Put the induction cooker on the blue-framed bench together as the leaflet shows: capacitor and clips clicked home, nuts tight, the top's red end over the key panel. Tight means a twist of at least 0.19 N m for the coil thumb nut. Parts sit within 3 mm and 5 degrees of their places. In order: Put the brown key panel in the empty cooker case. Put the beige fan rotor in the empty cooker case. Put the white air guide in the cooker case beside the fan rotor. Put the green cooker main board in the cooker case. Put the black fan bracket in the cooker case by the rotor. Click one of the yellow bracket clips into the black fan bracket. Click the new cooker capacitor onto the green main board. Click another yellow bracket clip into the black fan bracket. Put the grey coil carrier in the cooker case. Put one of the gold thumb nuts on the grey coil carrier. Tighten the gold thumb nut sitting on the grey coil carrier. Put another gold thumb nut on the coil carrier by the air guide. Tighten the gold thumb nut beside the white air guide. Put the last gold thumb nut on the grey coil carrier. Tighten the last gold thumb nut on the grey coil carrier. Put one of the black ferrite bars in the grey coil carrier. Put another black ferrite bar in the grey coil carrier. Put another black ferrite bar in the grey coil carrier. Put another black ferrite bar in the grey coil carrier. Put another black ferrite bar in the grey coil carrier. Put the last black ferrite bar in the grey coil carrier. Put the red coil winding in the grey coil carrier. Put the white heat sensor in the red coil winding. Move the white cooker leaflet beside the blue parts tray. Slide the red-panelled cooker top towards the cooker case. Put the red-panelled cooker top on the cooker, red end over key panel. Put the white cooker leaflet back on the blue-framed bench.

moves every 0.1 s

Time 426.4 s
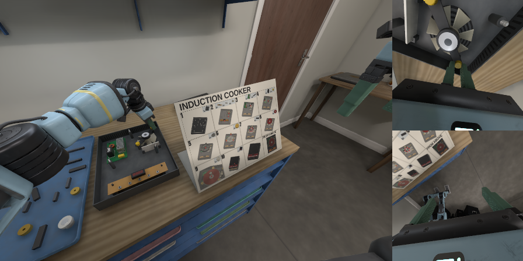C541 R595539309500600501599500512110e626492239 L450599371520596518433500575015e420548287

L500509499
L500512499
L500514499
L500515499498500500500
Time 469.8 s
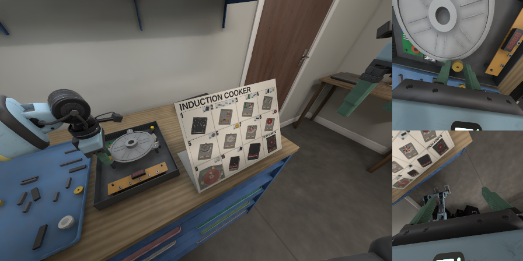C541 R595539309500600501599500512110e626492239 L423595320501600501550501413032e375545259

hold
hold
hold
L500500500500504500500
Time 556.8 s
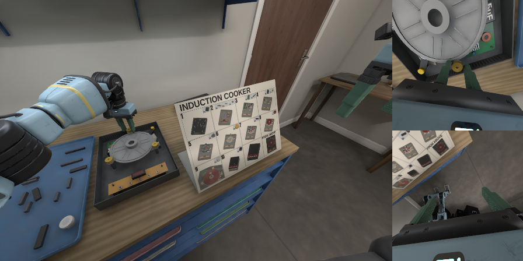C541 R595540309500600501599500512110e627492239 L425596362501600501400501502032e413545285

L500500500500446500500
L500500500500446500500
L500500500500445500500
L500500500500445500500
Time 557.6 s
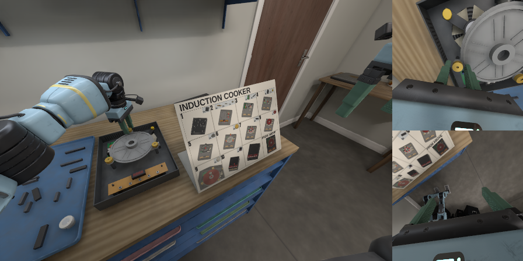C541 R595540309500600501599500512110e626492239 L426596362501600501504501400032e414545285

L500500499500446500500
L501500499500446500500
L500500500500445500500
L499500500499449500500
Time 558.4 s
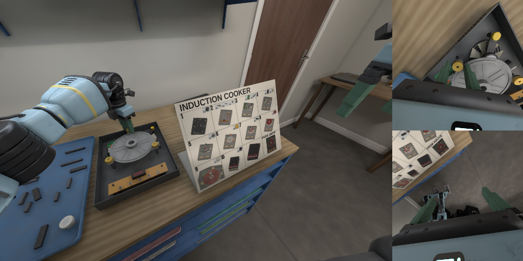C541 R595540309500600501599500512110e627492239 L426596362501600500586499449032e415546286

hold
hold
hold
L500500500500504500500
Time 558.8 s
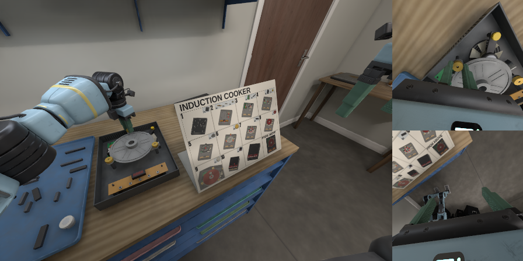C541 R595540309500600501599500512110e627492239 L426596362501600500586499448022e415546286

L500500500500523500500
L500500500500543500500
L500500500500552500500
L500500500500554500500
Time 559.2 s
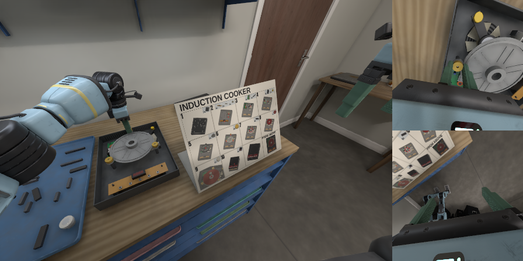C541 R595540309500600501599500512110e627492239 L425596362501600500539500408022e415546286

L500500500500555500500
L500500500500555500500
L500500500500554500500
L500500500500554500500
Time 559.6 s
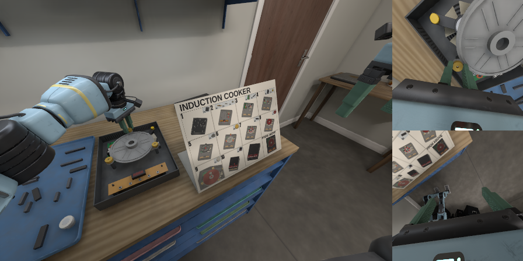C541 R595540309500600501599500512110e627492239 L425596362500600501460501408022e415545285

L500500500500554500500
L500500499500555500500
L500500499500555500500
L500500499500554500500
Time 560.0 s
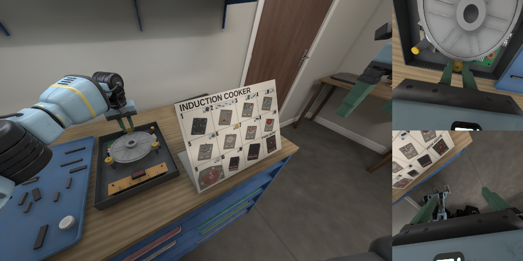C541 R595540309500600501599500512110e627492239 L426596362500600501406501466022e414545285

L500500499500554500500
L500500499499554500500
L500500499499554500500
L500500499500555500500
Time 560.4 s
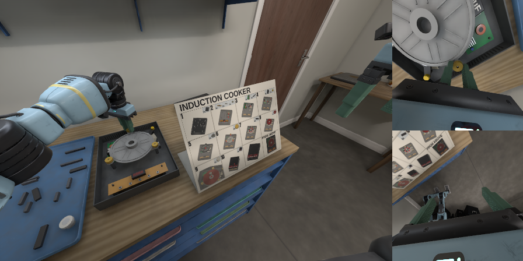C541 R595540309500600501599500512110e627492239 L426596362501600501411500545022e414545285

L500499499500555500500
L499499499500554500500
L499499499500554500500
L499499499500554500500
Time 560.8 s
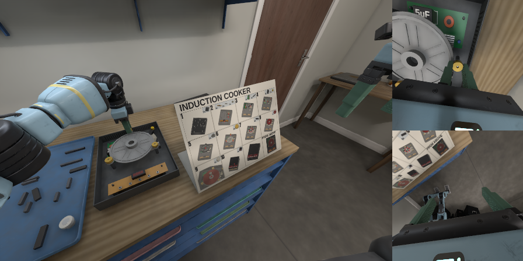C541 R595540309500600501599500512110e626492239 L426596362502600502471499596022e413545285

L499499500500554500500
L499499500500554501500
L499499500500554501500
L499499500500555500500
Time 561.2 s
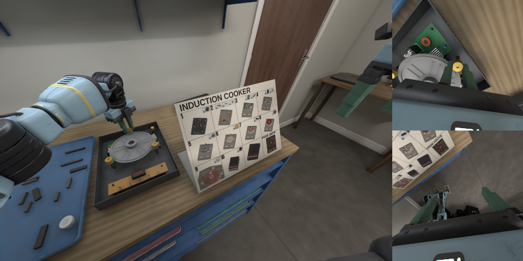C541 R595540309500600501599500512110e626492239 L426596362502600501550498587022e414545285

L499499500500555500500
L499499500500554500500
L499499500500554500500
L499499500500551500500
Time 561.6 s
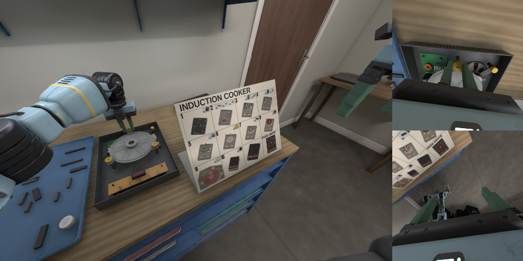C541 R595540309500600501599500512110e626492239 L426596362502600500597498524022e414545285

L500499500500532500500
hold
hold
hold
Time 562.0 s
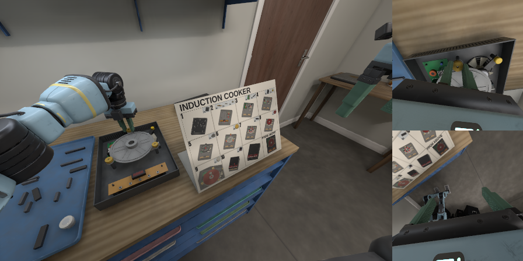C541 R595540309500600501599500512110e627492239 L426596362502600500600498505022e415545285

L500499500500478501510
L500500500500456501500
L500500500500447500500
L500501500500446500500
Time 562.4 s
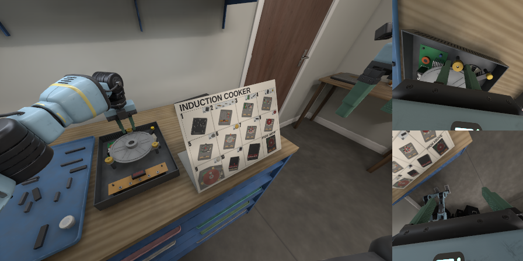C541 R595540309500600501599500512110e626492239 L426596362502600500578499563032e415545285

L500501500500447501500
L500501500499447501500
L500500500499446500500
L500500500500447500500
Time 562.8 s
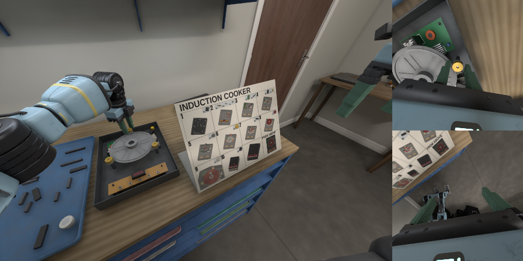C541 R595540309500600501599500512110e626492239 L426596362502600499510500600032e416545286

L500500500500447501500
L500500500500446501500
L500500500500446500500
L500500500500447500500
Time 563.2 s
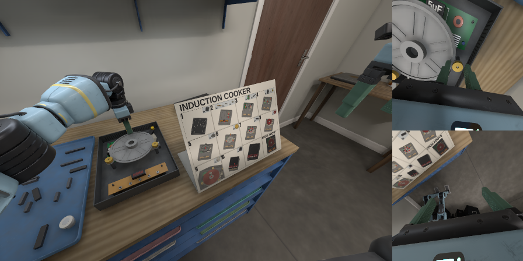C541 R595540309500600501599500512110e626492239 L425596362502600500435501576032e415545286

L500500500500447500500
L500500500499447500500
L500500500499447500500
L501500500500446501500
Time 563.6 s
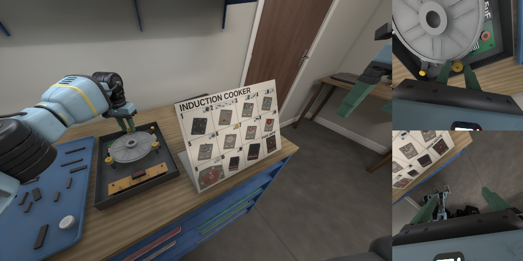C541 R595540309500600501599500512110e627492239 L426596362502600499400502507032e416545286

L500500500500446501500
L500500500500450500500
L500500500499469500500
L500500500499489500500
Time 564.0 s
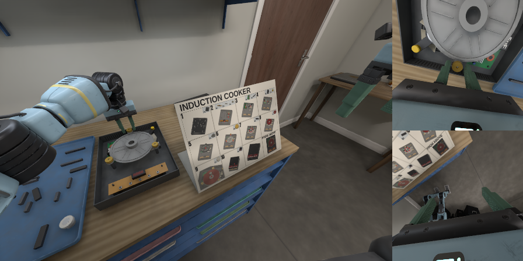C541 R595540309500600501599500512110e627492239 L426596362503600499413502451032e415545286

hold
L500499500500500500468
hold
hold
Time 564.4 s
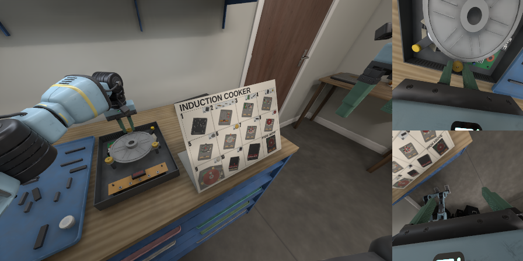C541 R595540309500600501599500512110e627492239 L426596362503600499413502451024e416545286

hold
L500500500501504500500
L500500500501522500500
L500500499500542500500
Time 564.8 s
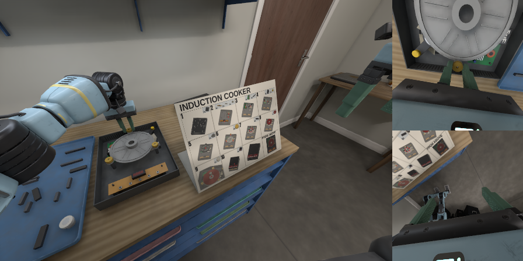C541 R595540309500600501599500512110e627492239 L426596362502600500404502471024e415545286

L500500499500552500500
L500500500500553499500
L500500500500553499500
L500500500500554499500
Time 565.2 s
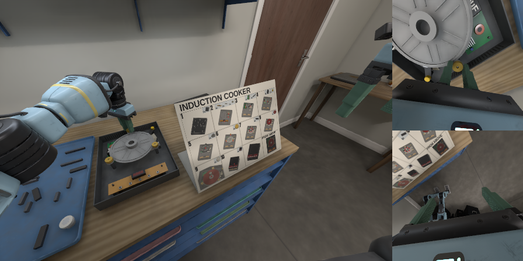C541 R595540309500600501599500512110e627492239 L426596362502600499412502548024e416545286

L500500499501554499500
L500500500501551500500
L500500500500539500500
L501500500500526500500
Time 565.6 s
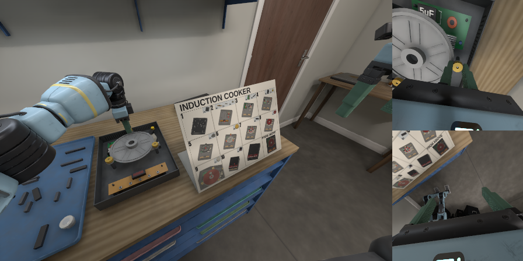C541 R595540309500600501599500512110e627492239 L425596362501600500459501591022e415545286

L501500500500519500500
L500500500500494500500
hold
hold
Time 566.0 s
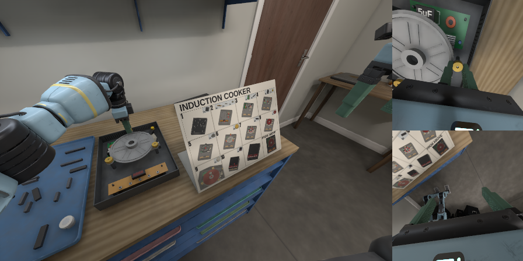C541 R595540309500600501599500512110e626492239 L426596362501600500458501591022e415545286

hold
hold
L499500500500499500510
L499500500500500500509
L500500500
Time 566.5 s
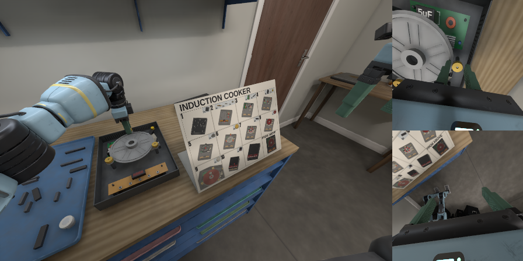C541 R595540309500600501599500512110e627492239 L425596362501600500458501591031e415545286

hold
L500495499
L498483497
L493476492
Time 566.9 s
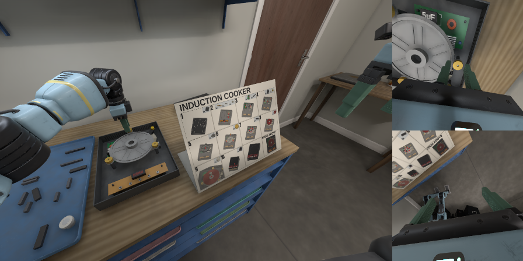C541 R595540309500600501599500512110e626492239 L425592361501600500458501591031e414543285

L484484482500499500500
L476495473500499500492
L471501467
L469502464
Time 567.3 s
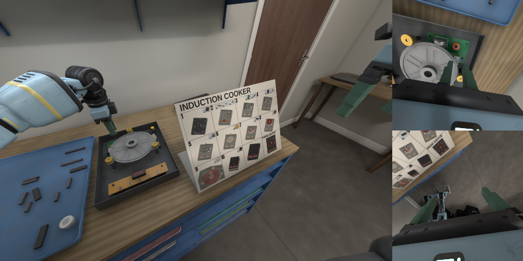C541 R595540309500600501599500512110e627492239 L414589349501600500457500590023e396543277

L468502462
L468502462
L467503461
L467504461
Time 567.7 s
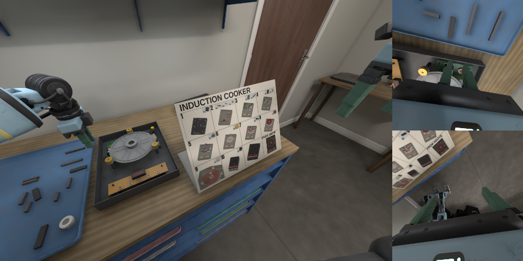C541 R595540309500600501599500512110e627492239 L400590333501600500457500590023e377545262

L468505463500499500500
L470506465
L479513475
L490520488
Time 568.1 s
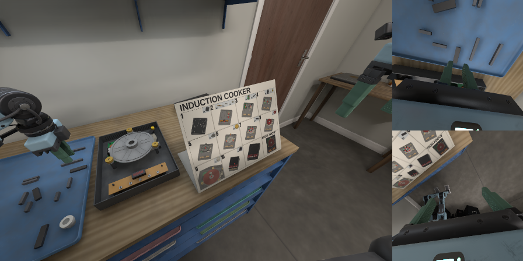C541 R595540309500600501599500512110e627492239 L389595320501600501457499590023e366547247

L497517497
hold
hold
hold
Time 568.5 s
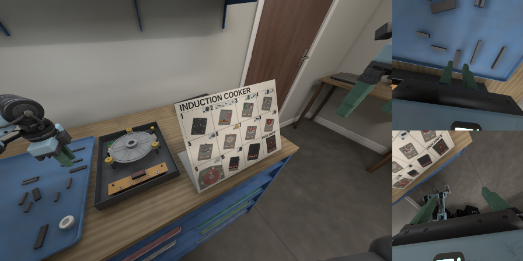C541 R595540309500600501599500512110e627492239 L389598320501600501456500590023e366548246

L501513499
L501526499499500500500
L501527499
L501519500
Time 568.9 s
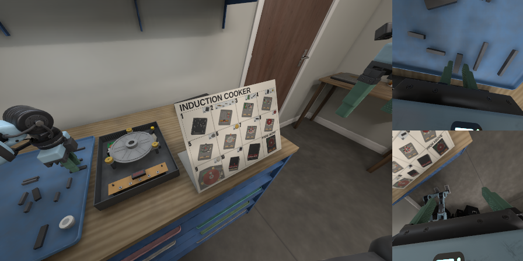C541 R595540309500600501599500512110e627492239 L389607319501600499456501590023e366551246

L500510500
hold
hold
L500500499500500500477
hold
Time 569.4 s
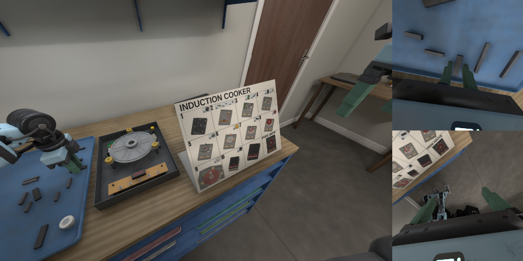C541 R595540309500600501599500512110e627492239 L389608319501600500456501590021e366552246

L500500500
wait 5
L500501500
hold
hold
L500488500
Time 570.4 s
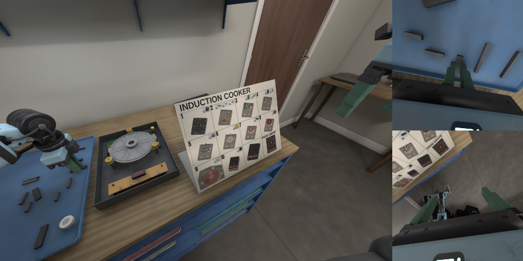C541 R595540309500600501599500512110e627492239 L389608320501600500456500590013e366552246

L501475500
L504462502e501483504
L509459505
L524470512
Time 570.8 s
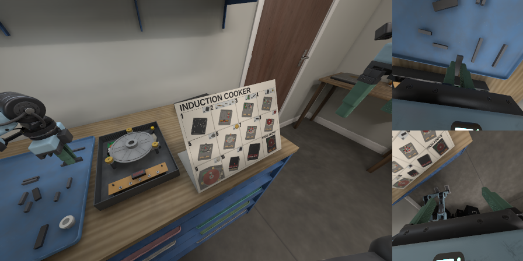C541 R595540309500600501599500512110e627492239 L391594320501600500456500590013e367546247

L539487518
L547497522
L548499523
L548500522501499499500
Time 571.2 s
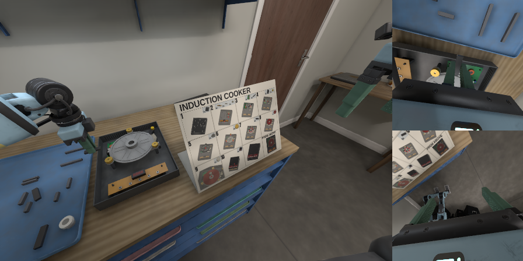C541 R595540309500600501599500512110e626492239 L410591329500600499457501590013e376545260

L547500522
L547500522
L547500522
L546500522
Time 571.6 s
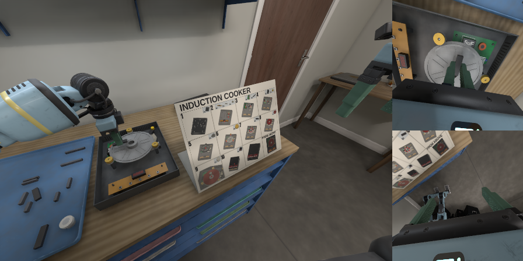C541 R595540309500600501599500512110e627492239 L430591338501600500456501590013e390546273

L544500521
L537500517
L528500512
L515500507501500500500
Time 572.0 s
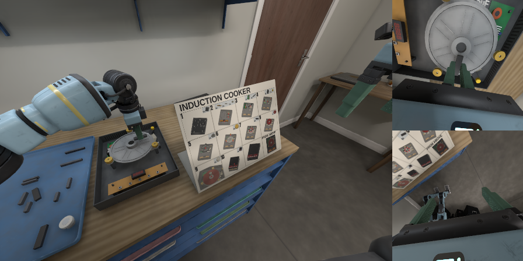C541 R595540309500600501599500512110e626492239 L446591345501600500456501590013e404545281

hold
hold
hold
hold
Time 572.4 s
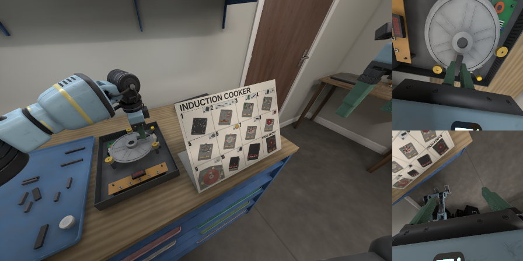C541 R595540309500600501599500512110e627492239 L448591346501600500456500590013e405545282

L500502499
L500504499
L500506499
L500506500
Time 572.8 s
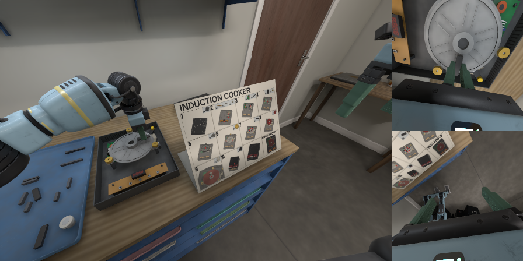C541 R595540309500600501599500512110e627492239 L448593345501600500456500590013e404546282

L500506500
L499505499e499499500
L498505499
L499505500
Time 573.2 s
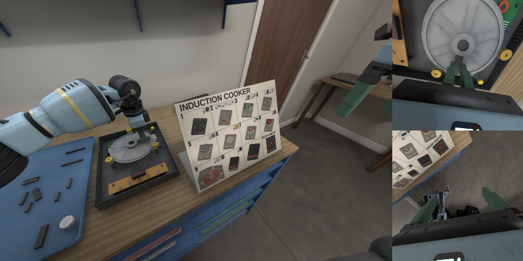C541 R595540309500600501599500512110e627492239 L447595345501600500456500590013e404546281

L500507500
L501506500
L500505500
hold
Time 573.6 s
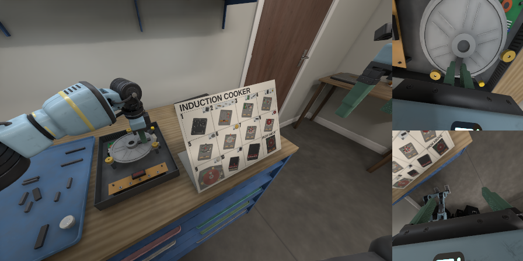C541 R595540309500600501599500512110e627492239 L447597346501600500456500590013e404547281

hold
hold
L500500500
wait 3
L500500500500500500510
L500500500500500500509
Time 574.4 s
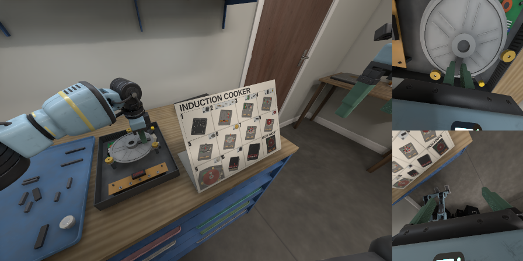C541 R595540309500600501599500512110e627492239 L447597345501600500456500590021e404547281

hold
hold
L499496500
L496485497
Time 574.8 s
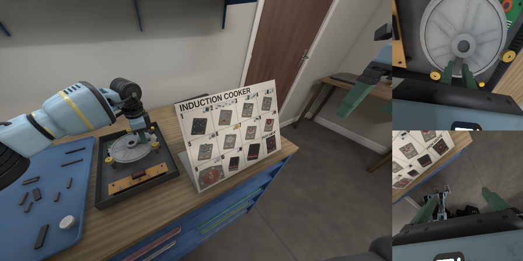C541 R595540309500600501599500512110e627492239 L447596345501600500456500590022e404547281

L489477493500503500500
L477483484500510500500
L465494477499516500500
L458500473499519500500
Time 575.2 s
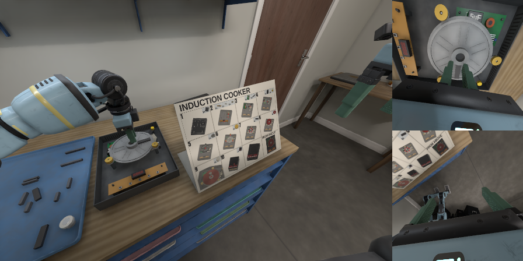C541 R595540309500600501599500512110e626492239 L438590339501600500468500595022e394545276

L457501472500519500500
L457501471500519500500
L457501471499519500500
L457501471499519500500
